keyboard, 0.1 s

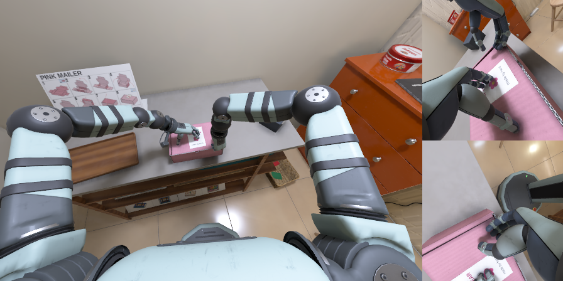R 22 593 404, -30 71 64, 29 70 -65, 22, tips 13 22 104, 18 56 105, 3 57 106, -11 57 102. L -108 607 411, 3 100 1, -92 3 -39, 81, tips 13 11 103, 18 -88 105, 4 -91 105, -10 -90 102. Base. Head -4 56. Camera 1496, 0 83 56, 100 0 0

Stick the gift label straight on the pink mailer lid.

R> z5 L> a10 f1 s3 middle 0 2 0
